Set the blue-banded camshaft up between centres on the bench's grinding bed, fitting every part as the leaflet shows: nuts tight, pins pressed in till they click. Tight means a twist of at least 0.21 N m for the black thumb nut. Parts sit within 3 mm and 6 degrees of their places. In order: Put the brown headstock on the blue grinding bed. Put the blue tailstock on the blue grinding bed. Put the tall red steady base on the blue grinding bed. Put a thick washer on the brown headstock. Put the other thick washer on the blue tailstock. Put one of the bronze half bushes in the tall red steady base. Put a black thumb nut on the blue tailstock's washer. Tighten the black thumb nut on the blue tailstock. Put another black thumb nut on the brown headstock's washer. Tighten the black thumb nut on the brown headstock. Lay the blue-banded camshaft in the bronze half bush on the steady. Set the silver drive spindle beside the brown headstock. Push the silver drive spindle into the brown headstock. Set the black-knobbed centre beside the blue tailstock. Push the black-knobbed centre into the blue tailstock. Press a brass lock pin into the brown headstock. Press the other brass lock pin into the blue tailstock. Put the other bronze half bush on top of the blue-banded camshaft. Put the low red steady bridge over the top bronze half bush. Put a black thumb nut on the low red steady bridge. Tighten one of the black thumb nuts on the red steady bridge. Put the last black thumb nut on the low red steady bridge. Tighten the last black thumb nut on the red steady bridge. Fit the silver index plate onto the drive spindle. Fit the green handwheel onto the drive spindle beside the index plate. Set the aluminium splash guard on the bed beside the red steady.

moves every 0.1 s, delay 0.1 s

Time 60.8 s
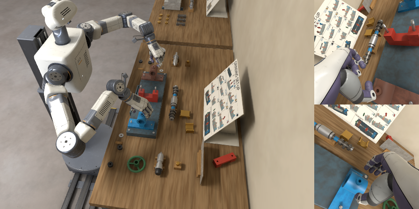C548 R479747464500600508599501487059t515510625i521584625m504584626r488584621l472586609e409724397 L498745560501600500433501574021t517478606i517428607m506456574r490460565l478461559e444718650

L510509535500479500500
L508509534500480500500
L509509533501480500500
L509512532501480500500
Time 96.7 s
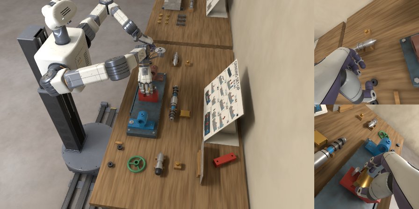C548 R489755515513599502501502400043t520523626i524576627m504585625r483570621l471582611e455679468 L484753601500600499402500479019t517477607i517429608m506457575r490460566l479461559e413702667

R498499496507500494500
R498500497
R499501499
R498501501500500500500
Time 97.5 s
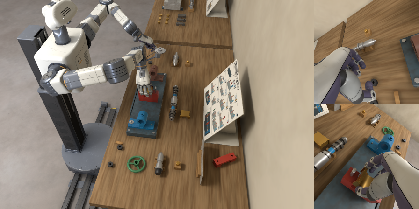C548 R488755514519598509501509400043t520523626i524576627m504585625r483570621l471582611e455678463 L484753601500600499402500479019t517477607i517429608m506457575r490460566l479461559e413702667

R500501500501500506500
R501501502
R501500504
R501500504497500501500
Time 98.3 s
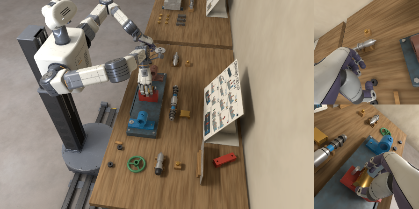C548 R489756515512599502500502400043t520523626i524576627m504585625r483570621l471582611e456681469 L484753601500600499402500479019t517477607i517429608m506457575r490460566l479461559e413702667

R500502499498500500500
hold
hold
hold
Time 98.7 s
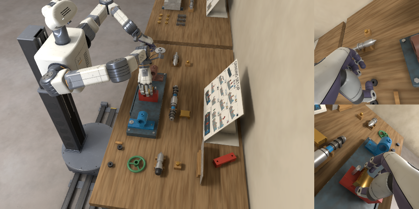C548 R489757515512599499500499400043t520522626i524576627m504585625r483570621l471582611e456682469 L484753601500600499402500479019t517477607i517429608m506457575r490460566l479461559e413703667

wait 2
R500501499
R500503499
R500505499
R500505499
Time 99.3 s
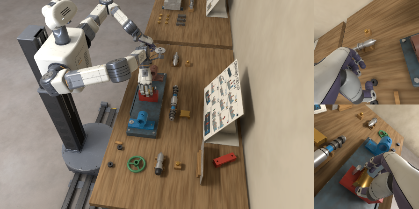C548 R489758515512599499500499400043t520522626i524576627m504585625r483570621l471582611e456683469 L484753602500600499402500479019t517477607i517429608m506457575r490460566l479461559e413703667

R500505500
R500505500e502509497
R499505500
R499505500
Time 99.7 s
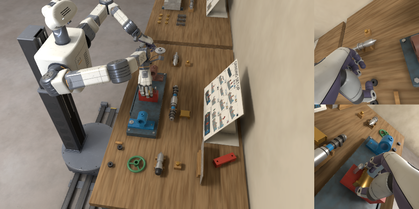C548 R489760515512599499500499400043t520522626i524576627m504585625r483570621l471582611e457686469 L484753601500600499402500479019t517477607i517429608m506457575r490460566l479461559e413703667

R500504500
R500504500
R500504500
R500505500
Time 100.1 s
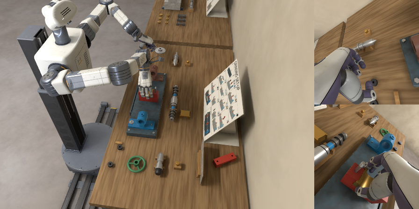C548 R489762515512599499500499400043t520522626i524576627m504585625r483570621l471582611e457687469 L484753601500600499402500479019t517477607i517429608m506457575r490460566l479461559e413703667

R500505500e501506498
R499505500e502510497
hold
hold
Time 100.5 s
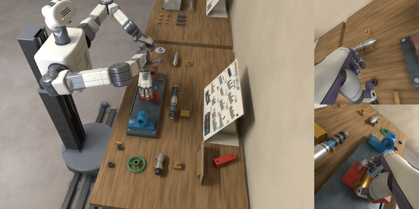C548 R489765515512599499500499400043t520522626i524576627m504585625r483570621l471582611e458690469 L484753601500600499402500479019t517477607i517429608m506457575r490460566l479461559e413703667

hold
R500501500t498517497i500491499r501493498l501501500
Rt499500500i500499500r500499500l499500500
Rt500498500i500502500m500502500r500502500l500502499
Rt500496500i500504500m500505500r500504500l500504499
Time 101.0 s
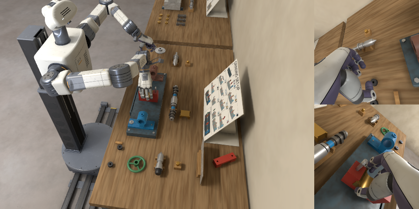C548 R489765514512599499500499400046t520520626i524577627m504585625r483571621l469581611e458690469 L483753601500600499402500479019t517477607i517429608m506457575r490460566l479461559e413703667

Rt499487498i500512498m500511500r500511500l499509498
Rt497487498i498509498m500507500r501510500l499511497
Rt496493498i498503498m500501500r501508500l500507498
Rt497500499i498497499m500494500r503503500l504502499
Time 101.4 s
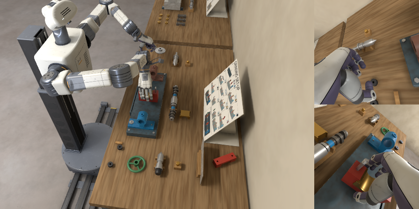C548 R489765515512599499500499400067t517508625i522586625m504593625r484582621l468592608e458690469 L484753601500600499402500479019t517477607i517429608m506457575r490460566l479461559e413703667

Rt498503500i499496500m500491500r503501500l504497501
Rm500491500l502498501
Rl501494501
Rl501495500
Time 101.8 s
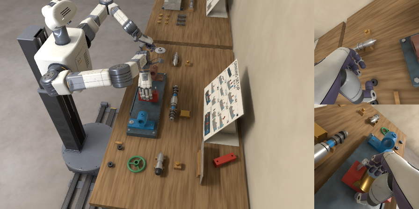C548 R489765515512599499500499400057t516511624i521583625m504583625r487583621l472588610e458690469 L484753601500600499402500479019t517477607i517429608m506457575r490460566l479461559e413703667

Rl501496500
Rl500501499
R500496500l499503498
R500489500l499504498
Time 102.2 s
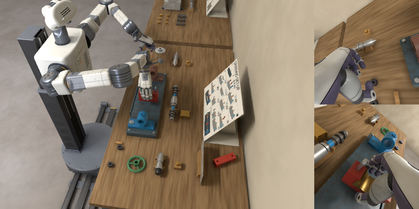C548 R489764515512599499500499400057t516511625i521583625m504582625r487583621l474581611e458690469 L484753601500600499402500479019t517477607i517429608m506457575r490460566l479461559e413703667

R500481500l499503498e495479501
R500476500l499503498e493473502
R500475500l499503498
R500480500l499504498
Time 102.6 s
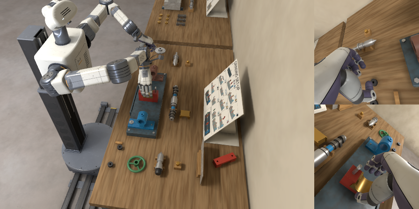C548 R489756515512599499501499400057t515511625i521583625m504582625r487583621l474581611e456682469 L483753601500600499402500479019t517477607i517429608m506457575r490460566l479461559e413703667

R500487499l499504498
Rl499504498
Rl499504498
Rl499503498
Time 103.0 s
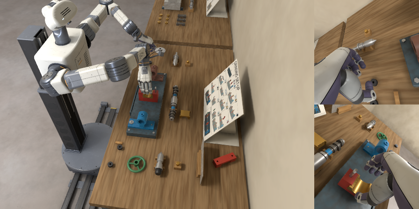C548 R489753514512599499500499400057t515511625i521583625m504582625r487583621l474581611e455680469 L484753601500600499402500479019t517477607i517429608m506457575r490460566l479461559e413703667

Rl499503498
Rl499503498
Rl499504498
Rl499504498
R501501500l499504498
Rl499504498
Rl499503498
Rl499503498
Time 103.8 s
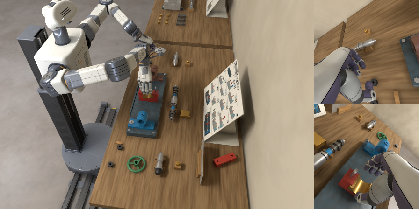C548 R489753514512599499500499400057t515511625i521583625m504582625r487583621l473581611e456680469 L484753601500600499402500479019t517477607i517429608m506457575r490460566l479461559e413703667

Rl499503498
hold
Rt499498500i499503501m500495498r501499500
Rt499491501i497511501m500482489r501485495l500497499
Rt500483500i496517500m501468472r502463477l503473492
Rt500481498i495517498m502468461r502461458l506456470
Rt501486497i497512497m501481463r499475456l504466455
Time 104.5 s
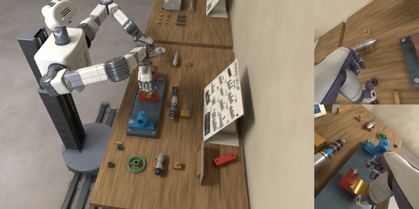C548 R489753514512599499500499400065t515495625i517600626m505550598r489547598l477552602e456680469 L484753601500600499402500479019t517477607i517429608m506457575r490460566l479461559e413703667

Rt500492498r500492472l501487461
Rm501499491l500500478
Rt500499500m501500497l501500494
Rr501500498l501500498
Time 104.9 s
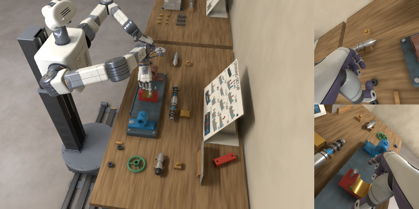C548 R489753514512599499500499400072t515487623i516606623m506544575r489539570l478538562e455680469 L484753601500600499402500479019t517477607i517429608m506457575r490460566l479461559e413703667

Rr501500498l501500498
R499497499t500513502i499488502r501501496
R497489496t500517502i499481502e495485497
R494482488500502500500t500515501e491476493
R488486472501505501500t500511500i500488500e489478478
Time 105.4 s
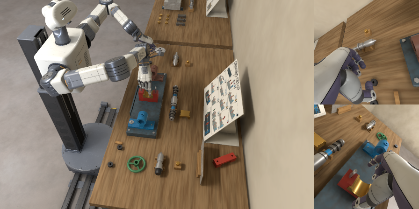C548 R488750513512599499500499400052t515501625i515591625m507544575r490540567l479539560e454675468 L484753601500600499402500479019t517477607i517429608m506457575r490460566l479461559e413702667

R481495457501508502500t500511500i501489500
R478503448501509502500t500513500i501489500
R477505446500510502500t500506500i500495500m500500499r500500499l500501499e486493454
R476506446500510502500t501519497i501483497m500500497r500500497l500500498e481486459
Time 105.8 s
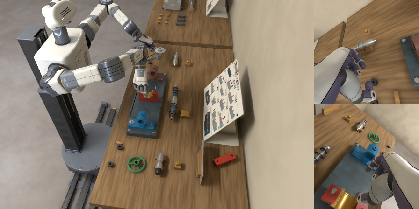C548 R481749497510599500490501400031t515515625i516577625m507544575r490540566l479539560e449671451 L484753601500600499402500479019t517477607i517429608m506457575r490460566l479461559e413703667

R475505447500510502500t500502500i500498500m499500500r499500500l500501500e478486460
R475506447501510502500t500500499i500498500m500500501r500500501e476492457
R476506446501510502500t499495501i499506501l500500501
R477506445500510502500
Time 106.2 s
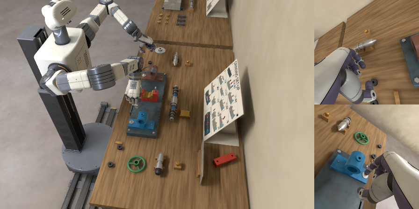C548 R471751476508600499477501403023t515520624i516572625m506544574r490540566l479540560e440668434 L483753602500600499402500479019t517477607i517429608m506457575r490460566l479461559e413703667

R476506446500510502500
R475506446500510502500i500501500
R476505447500509502500
R476506447500509502500
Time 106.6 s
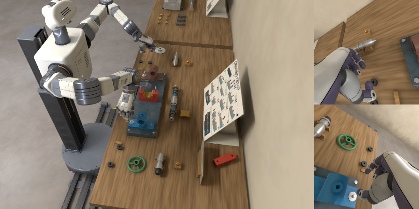C548 R462753455506600499464501407025t515519625i515574625m507544575r490540566l479539560e427671416 L484753601500600499402500479019t517477607i517429608m506457575r490460566l479461559e413703667

R476506446500510502500
R476506445500510502500
R476506446500510502500
R476506447500510502500
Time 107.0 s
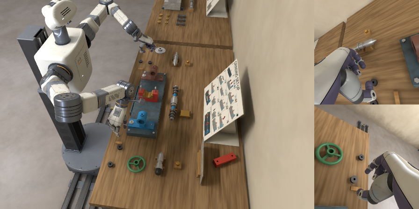C548 R454755436503600500454501411025t515519625i515574625m507544575r490540566l479539560e414675404 L484753601500600499402500479019t517477607i517429608m506457575r490460566l479461559e413703667

R476508448500510502500
R478514452500509501500e454535476
R482521458500507501500e463538482
R487530469499505501500e478535489
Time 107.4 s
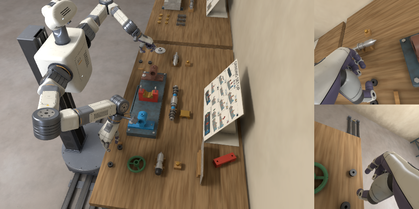C548 R443760414501600501442501419025t515519625i515574625m507544575r490540566l479539560e391690391 L483753601500600499402500479019t517477607i517429608m506457575r490460566l479461559e413703667

R492534480499503501500e490526494
R496532491499502500500e498519497
R499524497
R500514500
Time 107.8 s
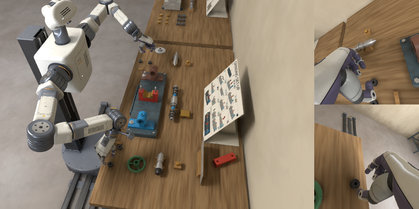C548 R440772407500600500438500421025t515519625i515574625m507544575r490540566l479539560e389698390 L484753601500600499402500479019t517477607i517429608m506457575r490460566l479461559e413702667

hold
hold
hold
hold
R500501500
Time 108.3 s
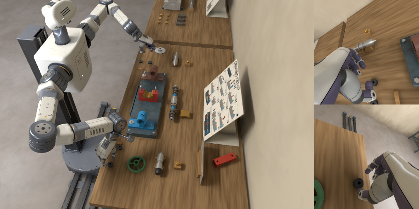C548 R440774407500600500438500421025t515519625i515574625m507544575r490540566l479539560e390698390 L484753601500600499402500479019t517477607i517429608m506457575r490460566l479461559e413702667

R500508500
R500516501
R500520501e505508500
R500518500e504509500
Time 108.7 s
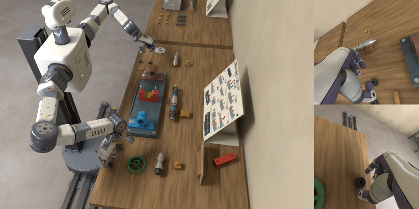C548 R440779407500600500438500421025t515519625i515574625m507544575r490540566l479539560e391700390 L484753601500600499402500479019t517477607i517429608m506457575r490460566l479461559e413702667

R499511499e501507500
hold
R500500500
hold
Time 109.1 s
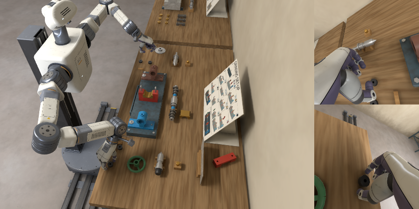C548 R440782407500600500438500421025t515519625i515574625m507544575r490540566l479539560e392701390 L483753601500600499402500479019t517477607i517429608m506457575r490460566l479461559e413702667

hold
Rt500506500i500496500
hold
Ri500496500
Rt500505500i500496500
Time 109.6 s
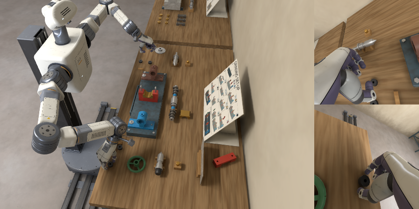C548 R440782407500600500438500421019t515524625i515571625m507544575r490540566l479539560e392701390 L484753601500600499402500479019t517477607i517429608m506457575r490460566l479461559e413702667

Rt500504500i500496500
Rt500505500i500496500
Rt500505500i500496500
Rt500500499i499500500
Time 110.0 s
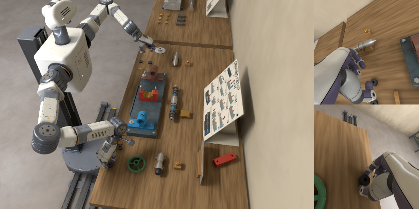C548 R440782407500600500438500421013t515528625i515568625m507544575r490540566l479539560e392701390 L484753601500600499402500479019t517477607i517429608m506457575r490460566l479461559e413702667

Rt501505499i501495499m500500499r500500499l500500499
Rt501510497i501489497m500500497r500500497l501500497
Rt501514496i502486496
Rm500500497r500500497
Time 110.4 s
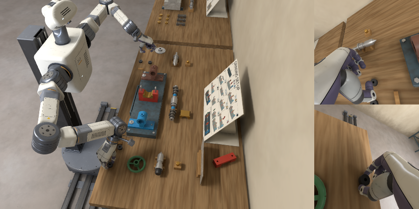C548 R440782407500600500438500421011t515529624i515566625m507544573r490540564l479539558e392701390 L484753601500600499402500479019t517477607i517429608m506457575r490460566l479461559e413702667

Rt501514496i502487496m500500497r500500497l501500497
Rm500500497
Rm500500497r500500497
Rm500500497r500500497l500500498
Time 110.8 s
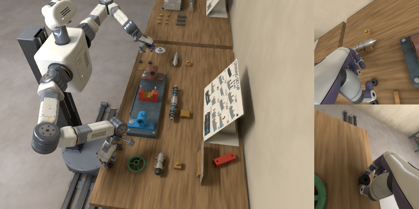C548 R440782407500600500438500421010t515530624i515566625m507544569r491540561l480539555e392701390 L484753601500600499402500479019t517477607i517429608m506457575r490460566l479461559e413702667

hold
R500498501m500500497r499501497l500501498
R500489501
R502478504500498500500m500500497l500501499
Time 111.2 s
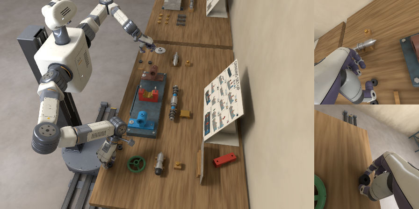C548 R440782407500600500438500421010t515530624i515566625m507544566r490540558l479540553e391701390 L484753601500600499402500479019t517477607i517429608m506457575r490460566l479461559e413702667

R506475515500492500500
R510478528500486500500m500501498r500501499l500501499
R514485536500482501500
R515489538500481501500
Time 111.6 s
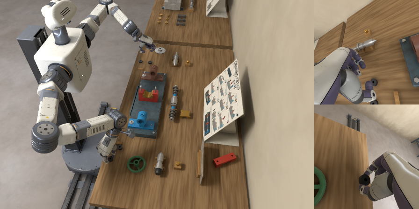C548 R442774413501600500446500416010t515530624i515566625m507544563r490541557l479541552e393699390 L483753601500600499402500479019t517477607i517429608m506457575r490460566l479461559e413702667

R515491539500480500500r500502499l500501499e533487512
R514491539500480500500
R514491539500481500500
R515492539501481500500
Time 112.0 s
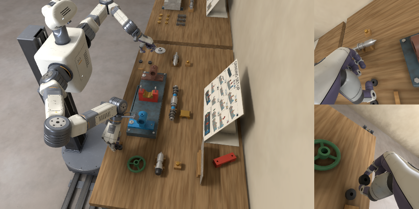C548 R449769429500600499473499404011t515530624i515566625m507545563r490543556l478542551e408694396 L484753601500600500402500479019t517477607i517429608m506457575r490460566l479461559e413702667

R515492539501480500500
R515491538500480500500
R514491538500481500500e530488521
R515491539500481500500e529486522
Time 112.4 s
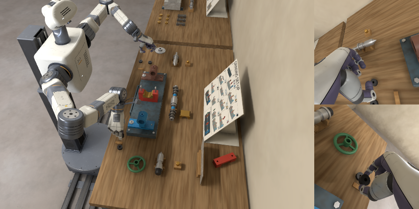C548 R454766444500600499499499400011t515530624i515566625m507545563r490543556l478542551e421690403 L484753601500600500402500479019t517477607i517429608m506457575r490460566l479461559e413702667

R515491539501480500500
R515491538500480500500
R513492536500482500500
R512496533500484500500
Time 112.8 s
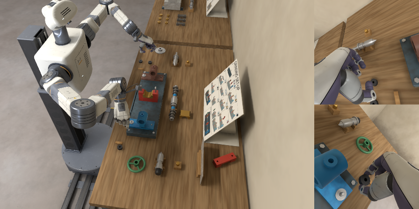C548 R460762460500600499526499403011t515530624i515566625m507545563r490543556l478542551e431686413 L484753601500600499402500479019t517477607i517429608m506457575r490460566l479461559e413703667

R509504523501488500500
R505512513501493500500
R502511504
hold
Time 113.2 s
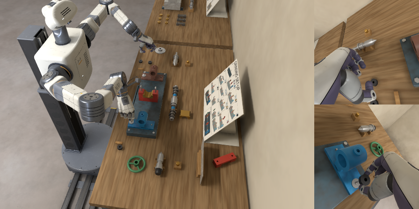C548 R463764468500600500539500408011t515530624i515566625m507545563r490543556l478542551e436687417 L484753602500600499402500479019t517477607i517429608m506457575r490460566l479461559e413703667

hold
hold
R500500500
R500502500
R500503500
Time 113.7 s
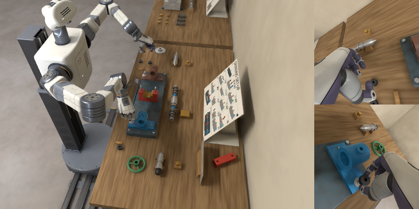C548 R463765468500600500539500408011t515530624i515566625m507545563r490543556l478542550e436687417 L484753601500600499402500479019t517477607i517429608m506457575r490460566l479461559e413703667

R500504500
R500504500
R500504500
R500504500
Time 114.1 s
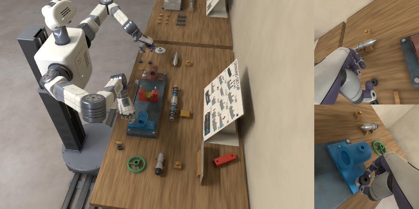C548 R463767468500600500539500408011t515530624i515566625m507545563r490543556l478542551e436688417 L484753601500600499402500479019t517477607i517429608m506457575r490460566l479461559e413703667

R500505500
R500505500
R500505500
R500504500
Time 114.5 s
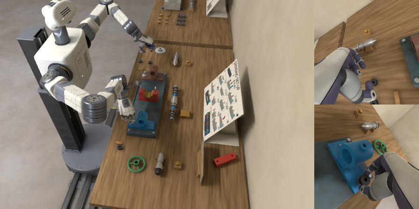C548 R463768468500600500539500408011t515530624i515566625m507545563r490543556l478542551e437689418 L484753601500600499402500479019t517477607i517429608m506457575r490460566l479461559e413703667

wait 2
Rm500500501
Rt500501499i500499499m500500502r500499501l500500501
Rt499495500i500505500r500499502l500499502
Rt496496500i504504500m500500503r500499503
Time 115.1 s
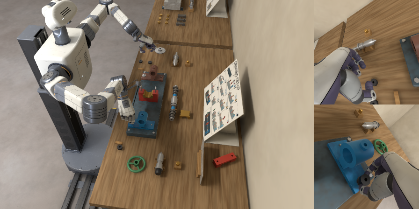C548 R463769468500600500539500408013t514528624i515568624m507545564r490542557l478542551e437690418 L484753601500600499402500479019t517477607i517429608m506457575r490460566l479461559e413703667

Rt490499500i510501500l501499502
Rt486505500i514495500m500500502r500500502
Rt487508500i513493500m500500502l501500502
Rt494509500i505492500r500500502
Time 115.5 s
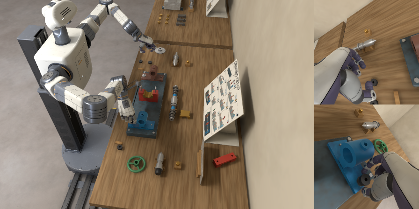C548 R463769468500600500539500408010t500530624i529565625m507545567r490542559l479541554e437690418 L484753601500600499402500479019t517477607i517429608m506457575r490460566l479461559e413703667

Rt504512499i498489498
Rt511514498i493486496
Rt513509499m500500501
Rt513508499i494489496
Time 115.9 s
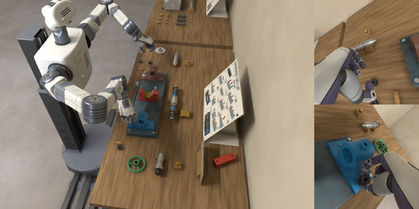C548 R463769468500600500539500408001t501537624i529560625m507545568r490542561l479541555e437690418 L484753601500600499402500479019t517477607i517429608m506457575r490460566l479461559e413703667

Ri494489496
Rt513509498i493489496r500500501l500500501
Rt514510497i493489495
Rt515512496i493488495
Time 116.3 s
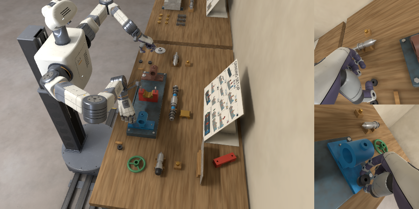C548 R463769468500600500539500408006t504533624i525562625m507545569r490542561l478541555e437690418 L484753601500600499402500479019t517477607i517429608m506457575r490460566l479461559e413703667

Rt514513495i493487495
Rt513515495
Ri497485495m500500501
Rt505501500i498500500
